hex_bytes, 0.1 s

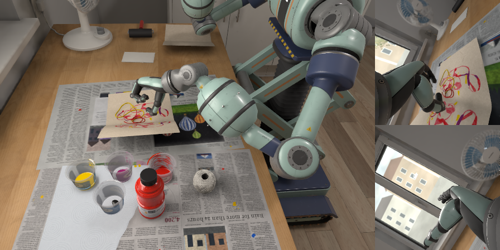R -136 224 829, -47 -17 -87, -87 -5 48, 96, tips 15 -12 123, 21 106 124, 4 106 125, -13 107 122. L -122 557 638, -44 87 -21, 70 19 -69, 18, tips 17 -24 106, 17 -70 108, 6 -43 74, -10 -40 66. Camera 1358, 2 70 71, 100 -3 0

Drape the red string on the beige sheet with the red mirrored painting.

8008008008008008000008008008008008008008008008008008008007B884071181B8157D1D09800800800800800800800800800800800800
